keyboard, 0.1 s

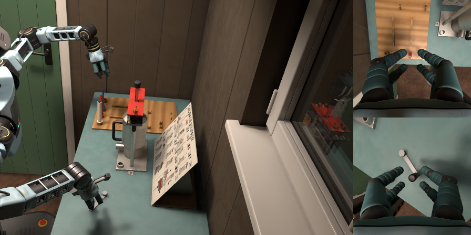R -190 997 857, 14 90 42, 48 31 -82, 33, tips 18 -24 131, 19 25 131, -19 25 131, -19 -24 131. L -263 804 1478, 34 94 3, 8 0 -100, 20, tips 19 18 131, 19 -18 131, -19 -18 131, -19 18 131. Base. Camera 1870, 7 57 82, 99 -13 0

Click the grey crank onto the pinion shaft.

R> d1 f1 k3 e6 j2
